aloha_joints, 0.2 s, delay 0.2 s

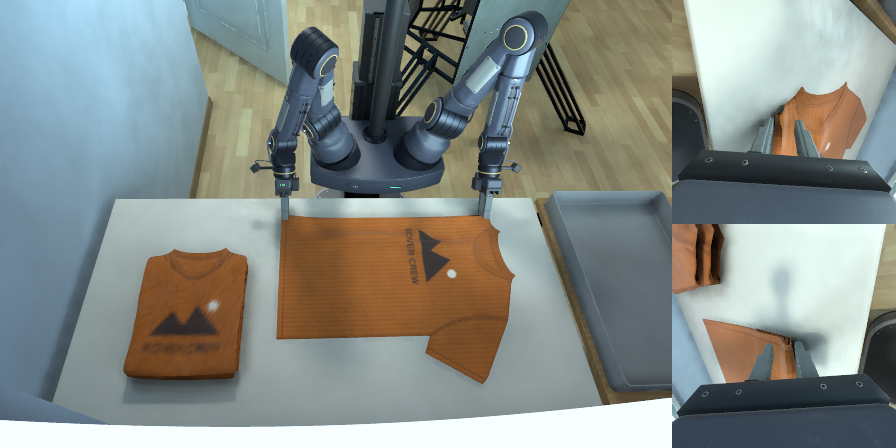R joints -38 27 -87 151 -63 -41 -62, 319 -308 30, 61 1 -79, -79 0 -61, 30. L joints -5 5 -48 150 -47 -21 -87, 317 321 29, 61 0 -79, 79 0 61, 30. Torso joints 418. Base. Camera 1074 -209 1132, -54 4 -84, 3 100 3
[-0.087, 0.095, -0.837, 2.619, -0.824, -0.372, -1.519, 0.27, -0.667, 0.479, -1.517, 2.639, -1.106, -0.723, -1.086, 0.28, 0.418, 0.000, 0.000, 0.000]

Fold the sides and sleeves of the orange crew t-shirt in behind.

[-0.216, -0.065, -0.838, 2.579, -0.834, -0.009, -1.460, 0.31, -1.009, 0.382, -1.760, 2.601, -1.465, -0.438, -0.710, 0.31, 0.418, 0.000, 0.000, 0.000]
